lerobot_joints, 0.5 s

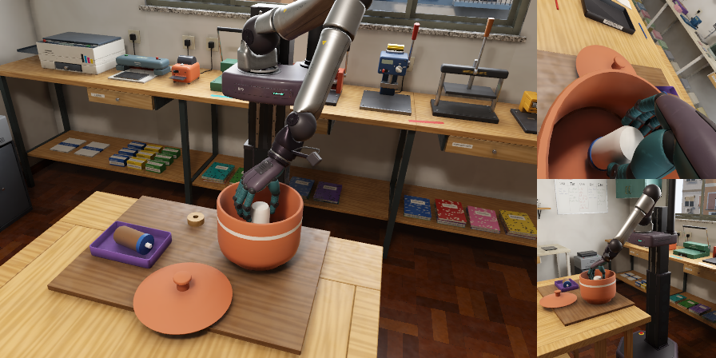R joints -60 65 -38 104 -12 15 99, 510 138 142, 0 0 -100, 72 -70 0, 54, tips 15 12 125, 22 81 126, 4 81 126, -13 82 122, -27 84 109. Torso joints 926. Base. Camera 1334 357 717, -85 -21 -49, -26 97 4
{"j1.pos": -60.3, "j2.pos": 65.1, "j3.pos": -37.9, "j4.pos": 103.8, "j5.pos": -12.0, "j6.pos": 14.9, "j7.pos": 98.6, "grip.pos": 56, "thumb_x.pos": 15.4, "thumb_y.pos": 12.4, "thumb_z.pos": 124.7, "index_x.pos": 21.5, "index_y.pos": 80.9, "index_z.pos": 125.6, "middle_x.pos": 3.9, "middle_y.pos": 81.3, "middle_z.pos": 125.8, "ring_x.pos": -12.6, "ring_y.pos": 81.5, "ring_z.pos": 122.0, "little_x.pos": -27.3, "little_y.pos": 83.6, "little_z.pos": 109.4, "t1.pos": 925.8, "forward.pos": 0.0, "left.pos": 0.0, "turn_left.pos": 0.0}

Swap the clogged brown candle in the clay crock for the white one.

{"j1.pos": -53.4, "j2.pos": 70.0, "j3.pos": -47.9, "j4.pos": 114.6, "j5.pos": -42.4, "j6.pos": -49.2, "j7.pos": 65.1, "grip.pos": 56, "thumb_x.pos": 15.1, "thumb_y.pos": 11.9, "thumb_z.pos": 124.7, "index_x.pos": 21.5, "index_y.pos": 80.7, "index_z.pos": 125.6, "middle_x.pos": 3.9, "middle_y.pos": 81.2, "middle_z.pos": 125.8, "ring_x.pos": -12.6, "ring_y.pos": 81.7, "ring_z.pos": 122.0, "little_x.pos": -27.3, "little_y.pos": 83.7, "little_z.pos": 109.3, "t1.pos": 925.9, "forward.pos": -0.1, "left.pos": -0.1, "turn_left.pos": 0.0}
